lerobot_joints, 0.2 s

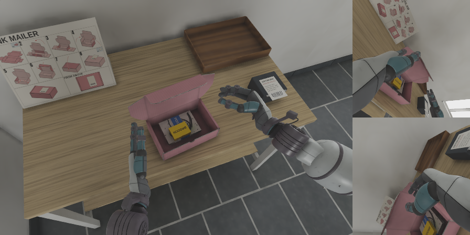R joints 36 53 -21 129 7 -32 149, 701 -185 1013, 55 84 2, 81 -52 -26, 31, tips 22 33 153, 30 84 155, 6 84 154. L joints 22 13 -3 140 37 -53 88, 595 68 1012, 38 -93 1, -89 -36 27, 59, tips 89 -108 107, 47 -181 115, 8 -194 121. Torso joints 422. Base. Camera 329 132 1658, 47 -17 -87, -33 -94 1
{"right_j1.pos": 36.2, "right_j2.pos": 52.6, "right_j3.pos": -21.5, "right_j4.pos": 128.7, "right_j5.pos": 7.0, "right_j6.pos": -31.9, "right_j7.pos": 148.7, "right_grip.pos": 26, "right_thumb_x.pos": 21.5, "right_thumb_y.pos": 32.5, "right_thumb_z.pos": 153.0, "right_index_x.pos": 29.9, "right_index_y.pos": 83.8, "right_index_z.pos": 154.8, "right_middle_x.pos": 5.9, "right_middle_y.pos": 83.9, "right_middle_z.pos": 154.2, "left_j1.pos": 22.3, "left_j2.pos": 12.6, "left_j3.pos": -3.0, "left_j4.pos": 139.8, "left_j5.pos": 37.1, "left_j6.pos": -52.7, "left_j7.pos": 87.5, "left_grip.pos": 50, "left_thumb_x.pos": 88.6, "left_thumb_y.pos": -107.9, "left_thumb_z.pos": 106.6, "left_index_x.pos": 46.6, "left_index_y.pos": -180.5, "left_index_z.pos": 115.0, "left_middle_x.pos": 8.1, "left_middle_y.pos": -194.1, "left_middle_z.pos": 120.5, "t1.pos": 421.7, "forward.pos": 0.0, "left.pos": 0.0, "turn_left.pos": 0.0}

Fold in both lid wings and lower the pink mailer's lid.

{"right_j1.pos": 34.6, "right_j2.pos": 55.7, "right_j3.pos": -21.3, "right_j4.pos": 128.7, "right_j5.pos": 8.6, "right_j6.pos": -26.0, "right_j7.pos": 148.8, "right_grip.pos": 26, "right_thumb_x.pos": 21.6, "right_thumb_y.pos": 32.3, "right_thumb_z.pos": 153.0, "right_index_x.pos": 30.0, "right_index_y.pos": 83.7, "right_index_z.pos": 154.8, "right_middle_x.pos": 5.9, "right_middle_y.pos": 83.9, "right_middle_z.pos": 155.0, "left_j1.pos": 22.8, "left_j2.pos": 10.8, "left_j3.pos": -4.6, "left_j4.pos": 139.2, "left_j5.pos": 24.9, "left_j6.pos": -49.4, "left_j7.pos": 94.4, "left_grip.pos": 50, "left_thumb_x.pos": 88.1, "left_thumb_y.pos": -107.7, "left_thumb_z.pos": 107.3, "left_index_x.pos": 46.6, "left_index_y.pos": -180.7, "left_index_z.pos": 114.9, "left_middle_x.pos": 7.4, "left_middle_y.pos": -193.7, "left_middle_z.pos": 120.8, "t1.pos": 421.8, "forward.pos": -0.1, "left.pos": 0.0, "turn_left.pos": 0.0}
